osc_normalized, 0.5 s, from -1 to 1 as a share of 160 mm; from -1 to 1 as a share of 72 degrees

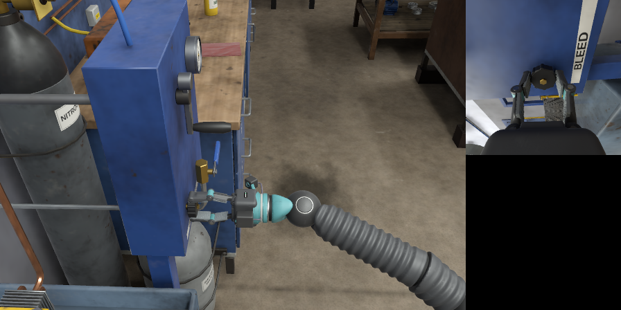R 626 88 1056, 92 40 0, -2 4 -100, 44. Camera 242 635 1711, 37 -70 -61, -89 -45 -3

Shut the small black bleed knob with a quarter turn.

[0.000, 0.000, 0.000, 0.001, -0.003, -0.001, -0.33]
